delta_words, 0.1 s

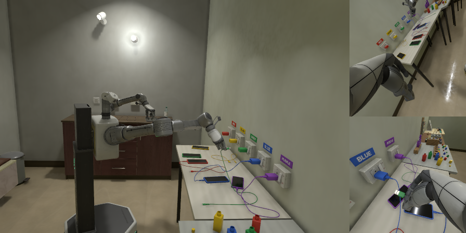R 344 492 1465, 51 84 18, 12 14 -98, 0, tips 19 45 123, 19 60 123, 7 49 67, -12 47 60. L -220 486 2267, 7 100 -5, -83 8 56, 12, tips 16 -31 123, 18 -70 124, 7 -47 80, -11 -43 71. Base. Camera 690, 1 19 98, 100 -4 0

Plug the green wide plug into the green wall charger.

R near 1 open 1t504533478i508469474m500500500r500500500 L right 0 tipaway 0i500501500m500500500r500500500 B542546478
